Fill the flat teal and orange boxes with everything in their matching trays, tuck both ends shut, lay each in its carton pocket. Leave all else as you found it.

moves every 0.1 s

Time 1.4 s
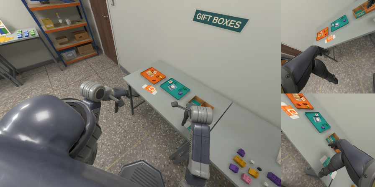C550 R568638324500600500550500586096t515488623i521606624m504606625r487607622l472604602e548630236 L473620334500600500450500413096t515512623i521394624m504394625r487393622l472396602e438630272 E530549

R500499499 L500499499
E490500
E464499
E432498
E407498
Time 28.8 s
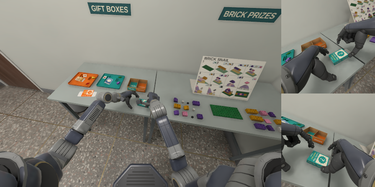C549 R513644360474590535524471593044t514506624i515587626m506543574r490540566l479539559e546633249 L490648362544590495461514409086t514503624i523402626m506402625r490460566l479461559e417620272 E500549

R532479490t501502500 L545500514491488514500e523484545
R542482487 L529514509494491510500t501501500
R546484484 L512514503497495505500
R545487484 L503505500499498502500
R538490487 L499500499
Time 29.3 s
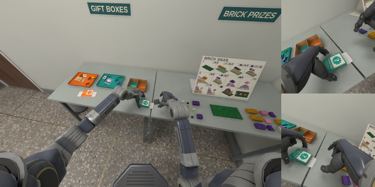C549 R535636353474590535524471593043t515507625i515587626m506543574r490540566l479539559e550634243 L500652365533594491470502405088t515505625i523402626m506402625r490460566l479461559e424616285 E500549

R529494490
R517497494
hold
hold
hold
hold
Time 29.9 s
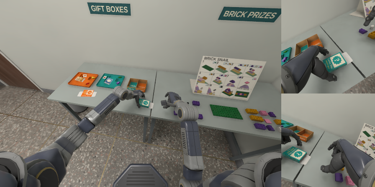C549 R541635351474590534524472593043t515507625i515587626m506543574r490540566l479539559e551634241 L500652365533594491470502405088t515505625i523402626m506402625r490460566l479461559e424616285 E500549

hold
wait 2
L500508501500498500500t500493500i500506500m500508500
L500515503500496500500t500489500i500510500m500512500
L500513502t500489500i500510500m500512500
L500507500500499500500t500490500i500509500m500512500
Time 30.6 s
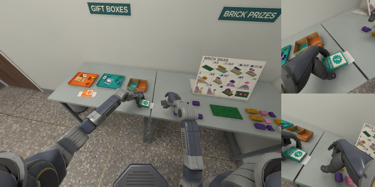C549 R541635351474590534524472593043t515507625i515587626m506543574r490540566l479539559e551634241 L500656366533594492473502404068t515495625i523411626m506412625r490460566l479461559e426617284 E500549

R500500499 L500503499t500490500i500510500m500512500
Lt500490500i500510500m500511500
Lt500497500i500509500m500501500
Li500498499m500501499r500500499
Lt500493499i500498499m500503499r500500497l500500498
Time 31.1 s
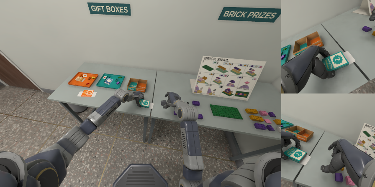C549 R541635352474590534524472593043t515507625i515587626m506543574r490540566l479539559e551634241 L500657366533594493474502404054t515489625i524420626m507420625r490460566l479461559e426617284 E500549

Lt501490499i500499499l501500497
Lt500490499i500504500m499506500r500500497
Lt500490499i500506500m499507499r500500497l501499497
Lm499508499r500500497
Lm500508499r500500497l500500498
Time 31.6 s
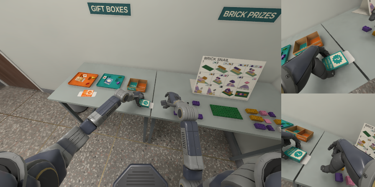C549 R541635352474590534524472593043t515507625i515587626m506543574r490540566l479539559e551634241 L500657366533594493474502404053t515487624i524419625m506420625r490460561l479460555e426617284 E500549

Lr500500497l500500498
hold
Lr500499498l500499498
hold
L500499498
L500489498r499499498l500499499
L500477499
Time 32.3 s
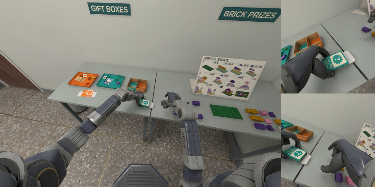C549 R541635352474590534524472593043t515507625i515587626m506543574r490540566l479539559e551634241 L500654366533594493474502404053t515488624i524420625m507421625r490459557l478459552e426617284 E500549

L499467500
L500463499r500498499e494488512
L500467499
L500476499
L500487499
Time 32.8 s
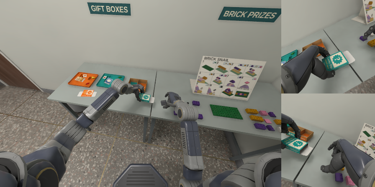C549 R541635351474590534524472593043t515507625i515587626m506543574r490540566l479539559e551634241 L500638366533594493474502404053t515488624i524420625m507421625r490457556l478459551e424612289 E500549

hold
hold
hold
B502502501
B507507503
B516514506
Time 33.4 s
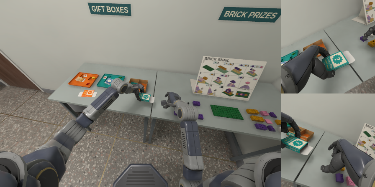C549 R541635352474590535524471593043t515507625i515587626m506543574r490540566l479539559e550634242 L500638367533594493474502404053t515488624i524420625m507421625r490457556l478459551e423612290 E500549

B524522509
L497501502 B531529512
B537535514
B542540516
R499499499 B545543518
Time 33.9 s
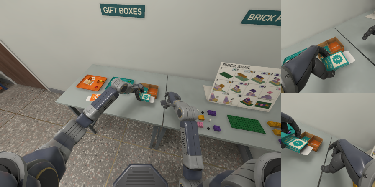C549 R541635352474590534524472593043t515507625i515587626m506543574r490540566l479539559e550634241 L500638367533594492474502404053t515488624i524420625m507421625r490457556l478459551e423612290 E500549

B547544519
B548545519
B548545519
B545543518
B541539517
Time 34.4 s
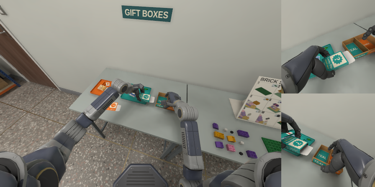C549 R541635351474590534524472593043t515507625i515587626m506543574r490540566l479539559e551634240 L500638366533594492474501404053t515488624i524420625m507421625r490457556l478459551e424612289 E500549

B537535515
B531529512
B524522509
B517515506
B509508503
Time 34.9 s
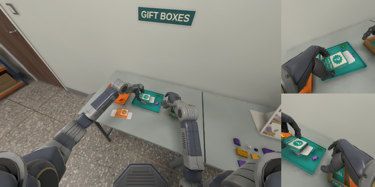C549 R541635351474590534524472593043t515507625i515587626m506543574r490540566l479539559e552634240 L501638365533594492474501404053t515488624i524420625m507421625r490457556l478459551e424612288 E500549

hold
hold
hold
hold
hold
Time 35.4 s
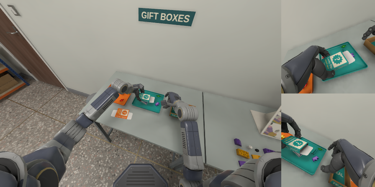C549 R541635352474590535524472593043t515507625i515587626m506543574r490540566l479539559e550634241 L500638366533594493474502404053t515488624i524420625m507421625r490457556l478459551e423612290 E500549

hold
hold
hold
hold
R499498500500499500500i500501500 L499499500500499499500
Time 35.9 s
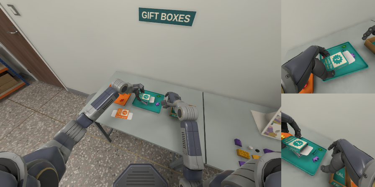C549 R541635352474590534524472593043t515507625i515587626m506543574r490540566l479539559e551634241 L500638366533594493474502404053t515488624i524420625m507421625r490457556l478459551e423612290 E500549

R496491504500491500500t500504500i500497500 L497498502499494495500
R492485509499482500500 L493498505498489490500
R485487516499475500500 L489499510498484486500
R478494522499470500500t500504500i500497500 L486500514499481483500
R475502526499468500500i500496500 L484502516500481482500
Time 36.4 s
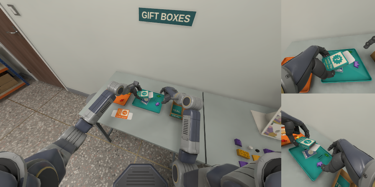C549 R534630358464591521490473596037t515511625i515584626m506543574r490540566l479539559e545632258 L497637371552585500496502400053t515488624i524420625m507421625r490457556l478459551e424617283 E500549

R474507527499468500500 L484503516501481483500
R474513527500469500500t500507499i500493499 L484504515502480483500
R474517526500470500500t500501500i500499500 L485505515504480483500
R477521523500472499500t500499500 L487506513505482485500
R480524521500474499500 L489506511505484486500
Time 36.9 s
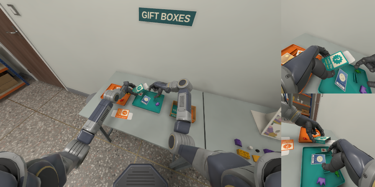C549 R520638372458591497439475575031t515515624i515579626m506543574r490540566l479539559e545621284 L489639381572564526532502405053t515488624i524420625m507421625r490457556l478459551e429625271 E500549

R483526516500477499500 L491506509505485488500
R488528511500480500500 L494505505505487490500
R494523505500487500500 L497504501504491493500
R498511500500494499500
hold
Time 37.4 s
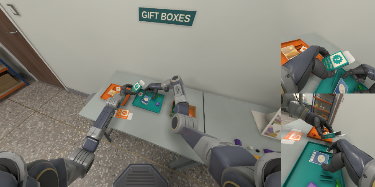C549 R514649377462591484419476553032t515514624i515580626m506543574r490540566l479539559e548608298 L486641384574550544550502414053t515488624i524420625m507421625r490457556l478459551e435629264 E500549

hold
R500500498500501500500
hold
hold
R495506497500496499500
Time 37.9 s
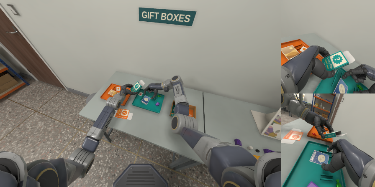C549 R515650377462591484419476554032t515514624i515580626m506543574r490540566l479539559e548609298 L486641384574550544550502414053t515488624i524420625m507421625r490457556l478459551e435629265 E500549

R491512495499492498500
R492514496499493498500
R496512498
R498507498500499500500
hold
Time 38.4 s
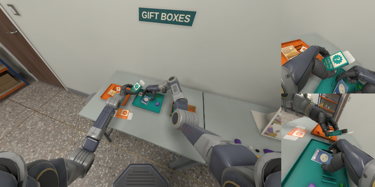C549 R512655376466592480414478547033t516514624i515580626m506543574r490540566l479539559e549604302 L486641384574550544550502414053t515488624i524420625m507421625r490457556l478459551e435629265 E500549

hold
hold
Rt499504500i500496499
Rt499512500i500488499
R499503497500500500500i500488500
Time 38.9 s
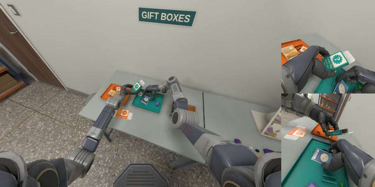C549 R512655376466592480414479546022t517520624i515572625m506543574r490540566l479539559e549604302 L486641384574550544550502414053t515488624i524420625m507421625r490457556l478459551e435629265 E500549

Rt499511500i500489500 Lt501489499i499504500
Rt499500500i500499500
Rt499502499i501497499m500500498r500501498l500501498
Rm500500497r500500497
Ri500497499m500500497r500500497l501500497
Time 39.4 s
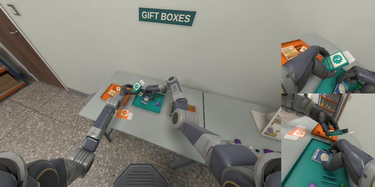C549 R512655376466592480414479546019t517522624i516570625m506543572r490540564l478539558e549604302 L486641384574550544550502414053t516488624i523420626m507421625r490457556l478459551e435629265 E500549

Rm500500497r500500497l500501498
hold
hold
hold
R500501498
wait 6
R500500498
hold
hold
Lt499489499m500507498
